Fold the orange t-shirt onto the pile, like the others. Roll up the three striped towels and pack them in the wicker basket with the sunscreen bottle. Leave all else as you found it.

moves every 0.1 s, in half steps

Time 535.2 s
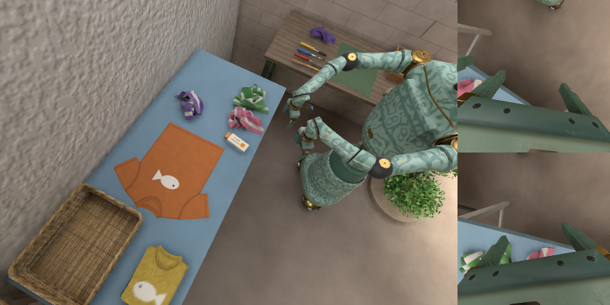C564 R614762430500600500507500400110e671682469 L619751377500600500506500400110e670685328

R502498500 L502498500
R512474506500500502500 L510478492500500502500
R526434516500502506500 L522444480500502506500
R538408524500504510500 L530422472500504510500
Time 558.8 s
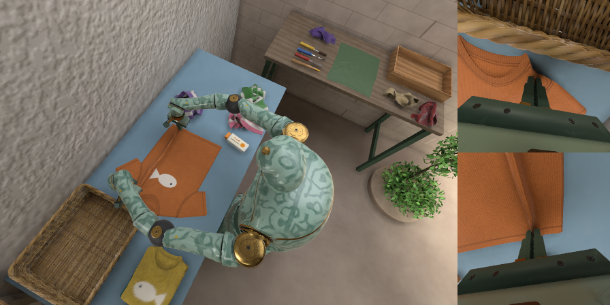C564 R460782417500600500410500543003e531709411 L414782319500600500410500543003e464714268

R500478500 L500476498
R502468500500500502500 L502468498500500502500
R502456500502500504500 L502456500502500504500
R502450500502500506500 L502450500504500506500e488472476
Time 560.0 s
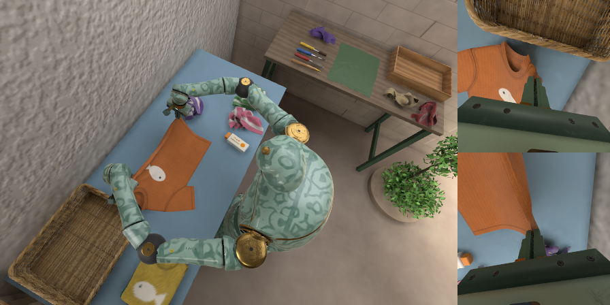C564 R460751417485599507411483542003e540692422 L413751319485599507411484542003e460700255

R498436500506500512500 L500436500506500514500
R498438502506500512500 L498438500506500514500
R498438502506500512500 L496438500506500512500
R498436500506500514500e516480510 L498436502506500512500
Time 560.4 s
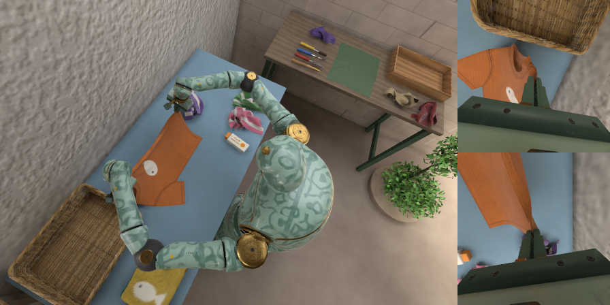C564 R459737417476596512413473541003e544685425 L412737319475596512413473541003e460694250

R498436500506500514500 L500434502506500512500
R498436502506500514500 L498436500506500514500
R498436502506500512500 L498438500506500514500e504468482
R496438502506500512500 L496436502508500514500
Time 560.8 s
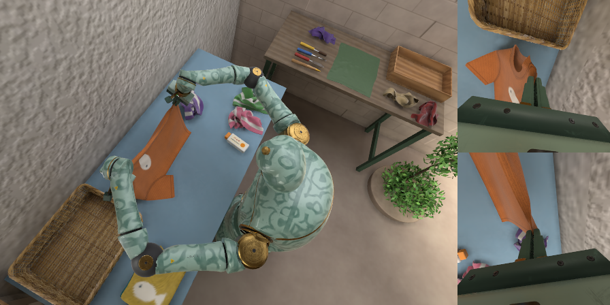C564 R459724418467593516416463540003e547680427 L412724320467593515416463540003e460688247

R496438502508500514500 L496436502508500514500
R494436502508500516500 L494436502506500514500
R494436502508500516500 L494438502506500514500
R494438502508500516500 L496436504508500516500
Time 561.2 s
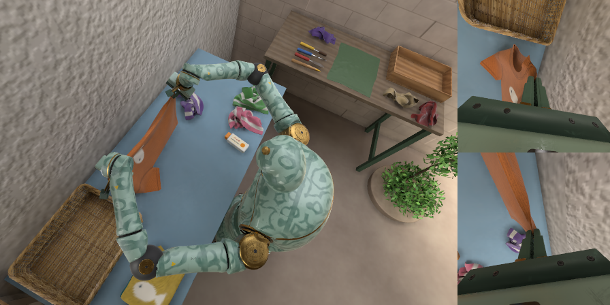C564 R457709418455587521422451537003e550675427 L410709320456587521421451537003e461682245

R494436504506500516500 L496436502508500516500
R496436502506500514500 L496436502508500516500
R496436502508500514500 L494436502508500516500
R494436502508500516500 L494436502506500514500
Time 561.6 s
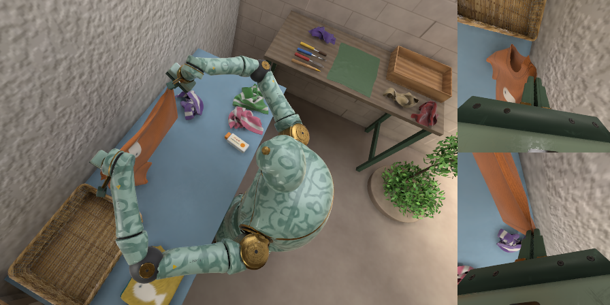C564 R456695419446580526428440535003e552670427 L409695321446580526428440534003e462678244

R496440502508500514500 L496440502506500514500
R498462502504500508500 L498462502504500510500
R500488500502500504500
hold
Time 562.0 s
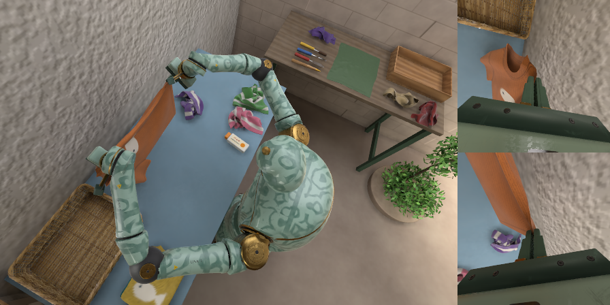C564 R455688419442576528431435533003e553668426 L408688321442577527431436533003e462676244

R500500500
hold
hold
L502498498
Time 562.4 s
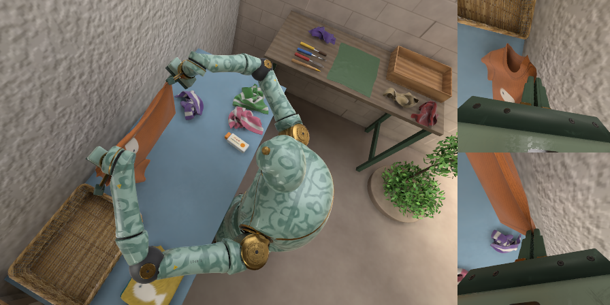C564 R455688419442576528431435533003e553668426 L408688321442577527431436533003e462676244

L502496498
hold
hold
hold
